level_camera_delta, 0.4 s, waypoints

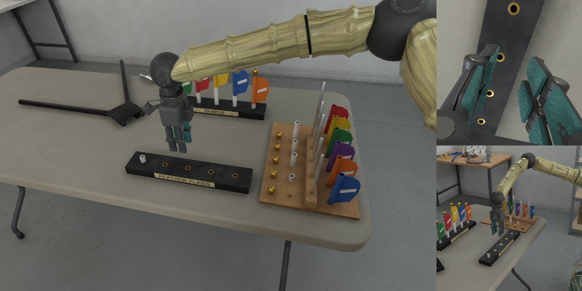R -139 524 613, -1 100 2, 24 -1 97, 34. Camera 1394, -3 66 75, 100 5 0

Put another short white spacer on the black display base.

R647525473499500499500
